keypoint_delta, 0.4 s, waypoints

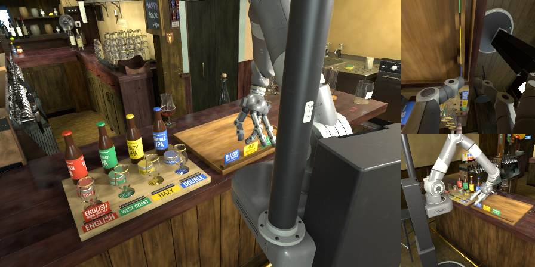R 157 500 924, -27 91 -30, 56 -10 -82, 16, tips 0 -21 176, 30 125 157, 0 19 178, -30 125 157. Base. Camera 622, -2 46 89, 100 4 0

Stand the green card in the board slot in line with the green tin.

R617502593496501506501501498t500500500i500500500m500500500r500500500 B500500500
